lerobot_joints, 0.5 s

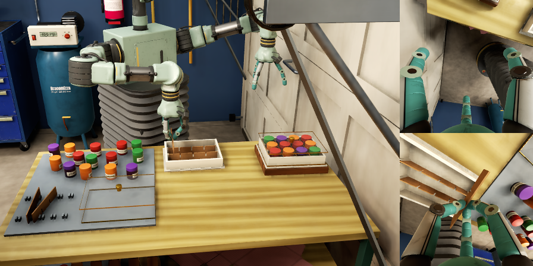R joints 101 37 -101 106 -114 101 -21, 478 -164 120, -1 0 -100, -53 -85 1, 0, tips 0 -9 146, 5 4 146, -6 4 146. L joints 114 51 -100 97 -115 119 -73, 490 307 235, 0 0 -100, 22 -98 0, 142, tips 0 82 147, 71 -41 147, -71 -41 147. Torso joints 288. Base. Camera 1525 -884 769, -69 56 -45, 63 78 0
{"right_j1.pos": 100.8, "right_j2.pos": 36.6, "right_j3.pos": -100.6, "right_j4.pos": 106.4, "right_j5.pos": -114.0, "right_j6.pos": 101.2, "right_j7.pos": -20.7, "right_grip.pos": 0, "right_thumb_x.pos": 0.0, "right_thumb_y.pos": -9.5, "right_thumb_z.pos": 145.8, "right_index_x.pos": 5.3, "right_index_y.pos": 4.1, "right_index_z.pos": 146.2, "right_middle_x.pos": -6.2, "right_middle_y.pos": 4.3, "right_middle_z.pos": 145.6, "left_j1.pos": 114.4, "left_j2.pos": 51.2, "left_j3.pos": -100.3, "left_j4.pos": 97.2, "left_j5.pos": -114.5, "left_j6.pos": 119.5, "left_j7.pos": -72.6, "left_grip.pos": 100, "left_thumb_x.pos": 0.0, "left_thumb_y.pos": 82.0, "left_thumb_z.pos": 146.6, "left_index_x.pos": 71.1, "left_index_y.pos": -41.0, "left_index_z.pos": 146.5, "left_middle_x.pos": -71.1, "left_middle_y.pos": -41.1, "left_middle_z.pos": 146.5, "t1.pos": 287.9, "forward.pos": 0.0, "left.pos": 0.0, "turn_left.pos": 0.0}

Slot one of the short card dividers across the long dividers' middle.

{"right_j1.pos": 95.8, "right_j2.pos": 24.0, "right_j3.pos": -99.6, "right_j4.pos": 100.1, "right_j5.pos": -116.2, "right_j6.pos": 98.2, "right_j7.pos": -12.0, "right_grip.pos": 0, "right_thumb_x.pos": 0.0, "right_thumb_y.pos": 2.5, "right_thumb_z.pos": 139.0, "right_index_x.pos": -9.0, "right_index_y.pos": -5.4, "right_index_z.pos": 136.3, "right_middle_x.pos": 8.0, "right_middle_y.pos": -5.3, "right_middle_z.pos": 135.7, "left_j1.pos": 114.5, "left_j2.pos": 51.2, "left_j3.pos": -100.2, "left_j4.pos": 97.2, "left_j5.pos": -114.5, "left_j6.pos": 119.6, "left_j7.pos": -72.5, "left_grip.pos": 100, "left_thumb_x.pos": 0.0, "left_thumb_y.pos": 82.0, "left_thumb_z.pos": 146.6, "left_index_x.pos": 71.1, "left_index_y.pos": -41.0, "left_index_z.pos": 146.5, "left_middle_x.pos": -71.1, "left_middle_y.pos": -41.1, "left_middle_z.pos": 146.5, "t1.pos": 287.3, "forward.pos": 0.1, "left.pos": 0.0, "turn_left.pos": 0.0}
